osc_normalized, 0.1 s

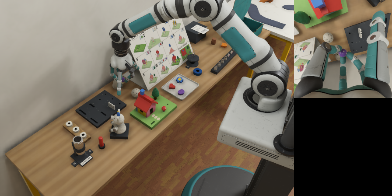R 681 21 149, 1 0 -100, 100 6 1, 19, tips 0 -18 146, 100 -33 140, 10 13 146, -10 14 146, -99 -32 140. Base. Camera 82 937 1083, 33 -64 -70, -89 -46 0

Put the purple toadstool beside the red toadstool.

[-0.143, -0.059, 0.053, 0.005, 0.001, 0.173, 0.95, 0.000, 0.000, 0.000, 0.000, 0.000, 0.000, 0.000, 0.000, 0.000, 0.000, 0.000, 0.000, 0.011, 0.004, 0.008, 0.000, 0.000, 0.000]
